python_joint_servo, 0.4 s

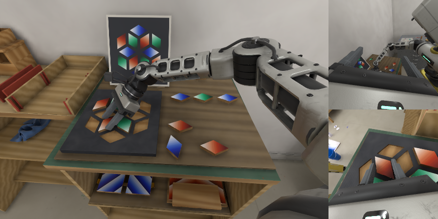R joints 85 28 -105 73 -41 46 -74, 518 -11 43, -3 74 -67, 100 4 0, 46. L joints 75 42 -12 88 -48 87 -47, 402 184 503, -3 -100 -7, -93 5 -37, 110. Torso joints 411. Base. Head -25 43. Camera 115 -35 429, 66 -31 -68, -42 -91 0
right.servo_j([1.480, 0.494, -1.841, 1.281, -0.709, 0.803, -1.287])
right.gripper.move(0.046)
left.servo_j([1.306, 0.726, -0.216, 1.532, -0.834, 1.511, -0.814])
left.gripper.move(0.110)
torso.move(0.411)
base.move(0.000, 0.000, 0.000)
head.move(-0.433, 0.752)

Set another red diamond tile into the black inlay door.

right.servo_j([1.554, 0.559, -1.853, 1.382, -0.727, 0.815, -1.219])
